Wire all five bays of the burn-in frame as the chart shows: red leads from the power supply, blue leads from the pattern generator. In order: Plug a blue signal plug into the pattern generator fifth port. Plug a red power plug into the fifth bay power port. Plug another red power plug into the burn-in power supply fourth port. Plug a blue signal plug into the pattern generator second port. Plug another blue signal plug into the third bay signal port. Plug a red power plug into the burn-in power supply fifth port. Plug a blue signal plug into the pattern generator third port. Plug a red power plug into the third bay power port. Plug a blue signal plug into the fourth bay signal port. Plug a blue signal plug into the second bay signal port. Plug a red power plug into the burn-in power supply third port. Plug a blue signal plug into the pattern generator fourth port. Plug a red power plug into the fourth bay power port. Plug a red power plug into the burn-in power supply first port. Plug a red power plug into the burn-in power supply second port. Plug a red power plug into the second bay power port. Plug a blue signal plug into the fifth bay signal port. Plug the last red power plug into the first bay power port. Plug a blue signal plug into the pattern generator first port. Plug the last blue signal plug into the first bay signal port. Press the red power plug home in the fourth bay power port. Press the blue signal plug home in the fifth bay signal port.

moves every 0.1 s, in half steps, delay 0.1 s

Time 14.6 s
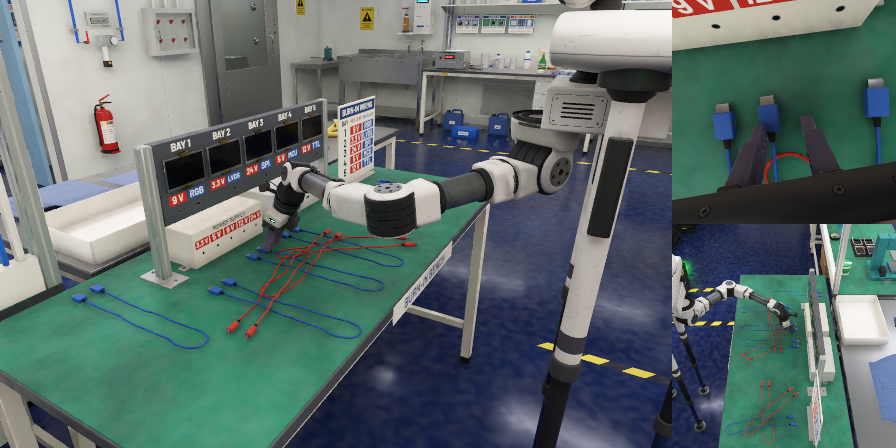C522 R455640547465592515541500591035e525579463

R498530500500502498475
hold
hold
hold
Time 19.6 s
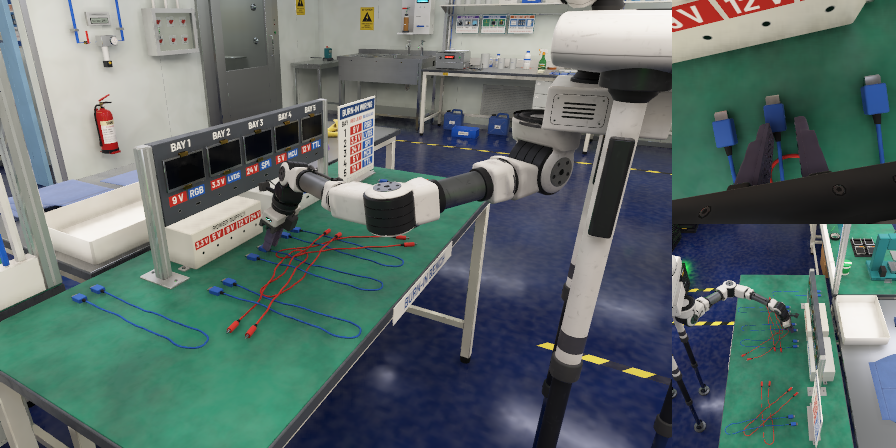C522 R454640547466593517548502588015e525579464

R496504501500500500503
R496504501
hold
hold
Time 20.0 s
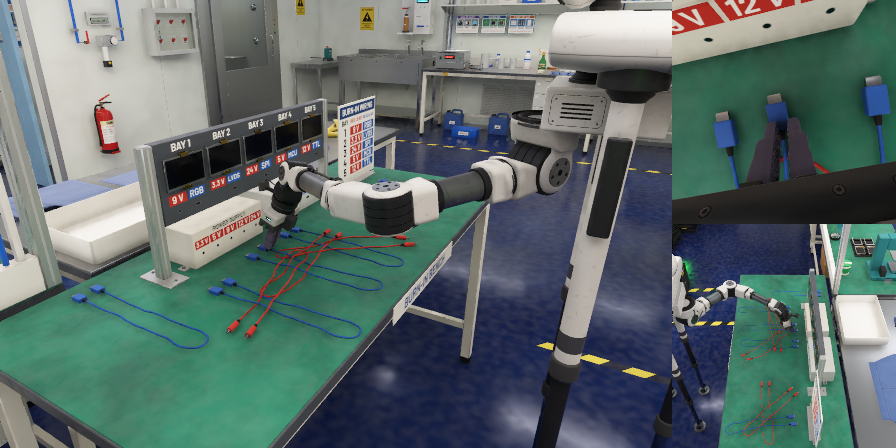C522 R454640547466593516548502588015e525579464

hold
R500504502500500500519
hold
hold
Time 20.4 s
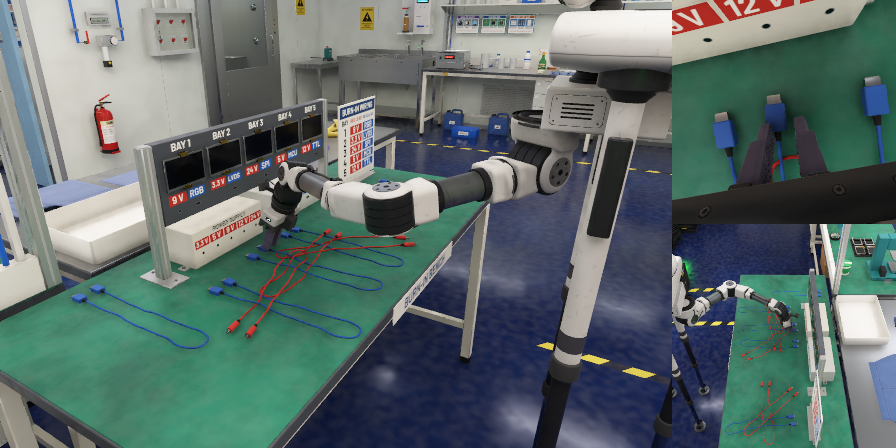C522 R454640548466593516548502588034e524579464

R498504498
hold
hold
hold
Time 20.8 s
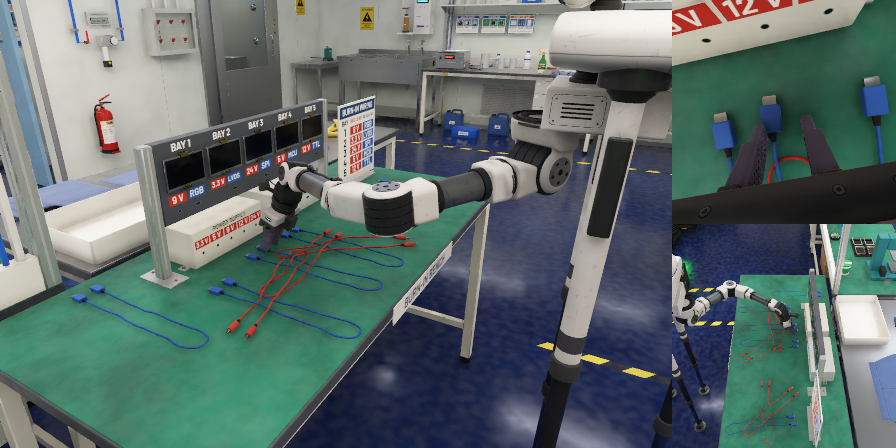C522 R454640548466593517548502588034e524579464

R500500498502500502500
R504496499505500505500
R508486501509500511500
R510478501512500514500
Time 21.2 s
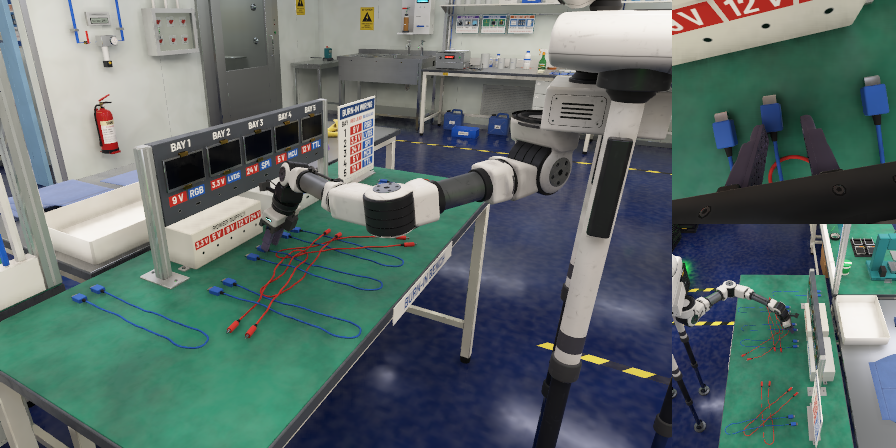C522 R454640548464591518548501588034e526580461

R508478501510500513500
R506486501507500509500
R504494502503500504500
R502500500502500502500
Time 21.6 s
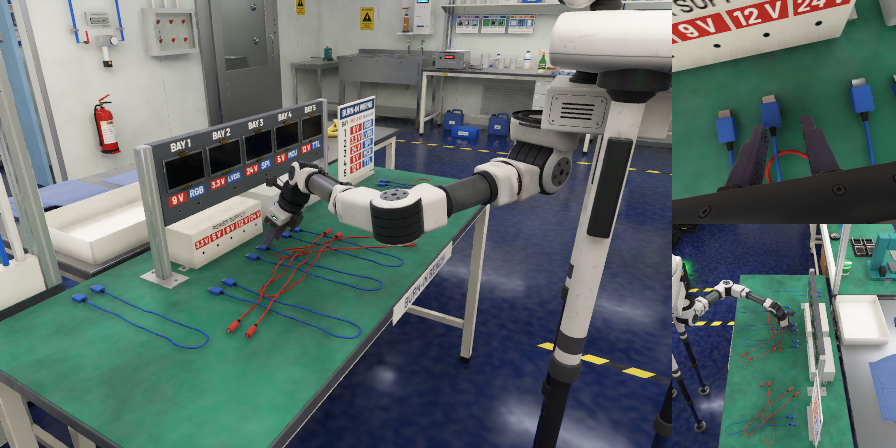C522 R456636548457587524548500588034e528580457

R500500500
hold
hold
R498506502497500496500
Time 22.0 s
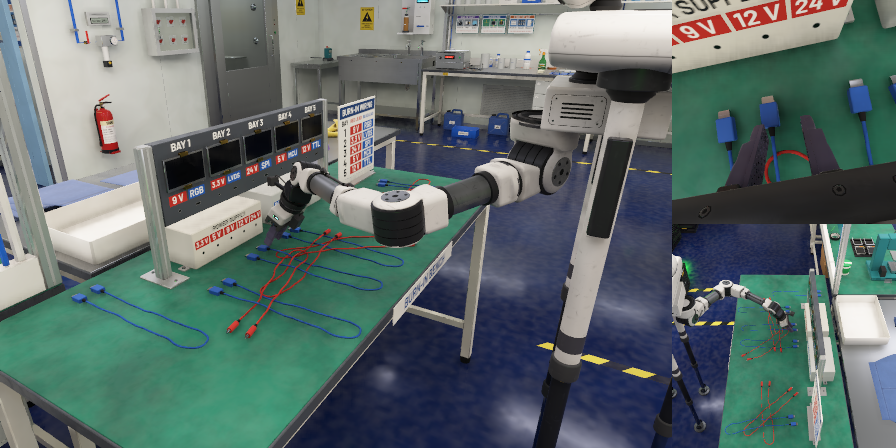C522 R456636548456587524548500588034e528581457

R494512501495498491500
R492518503492498485500
R492522503490496483500e479488540
R493522505492498485500
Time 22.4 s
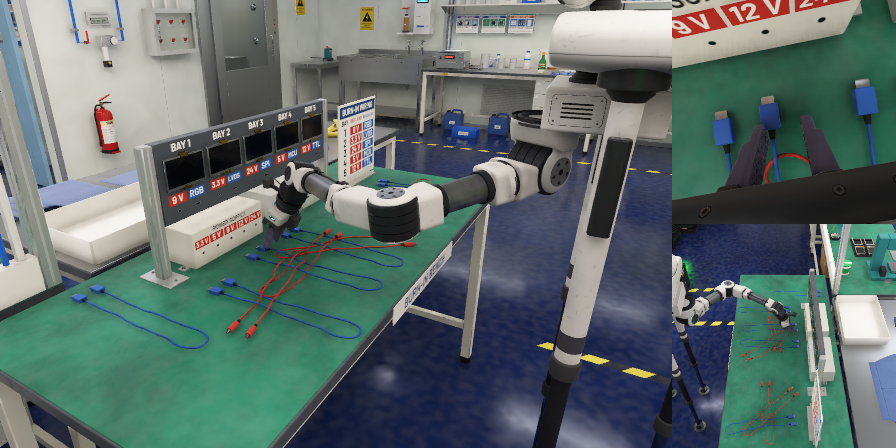C522 R455639549464591519547500588034e525580462

R496522503
R496524501
R496530501500500500476
hold
